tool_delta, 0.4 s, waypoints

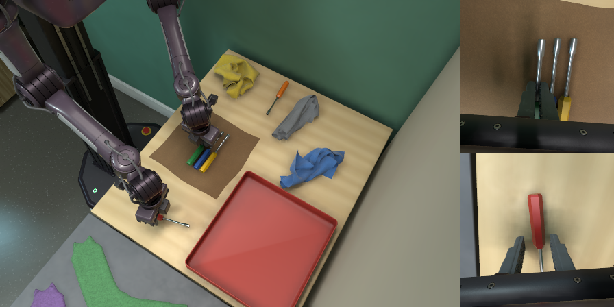R -188 1129 416, 0 100 0, 30 0 95, 35. L -57 1130 666, 9 98 15, 84 1 -54, 6. Base. Camera 1957, 2 88 48, 100 -2 0

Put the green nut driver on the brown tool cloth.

R499500512500500500500 L497501510500500500494 B500500500
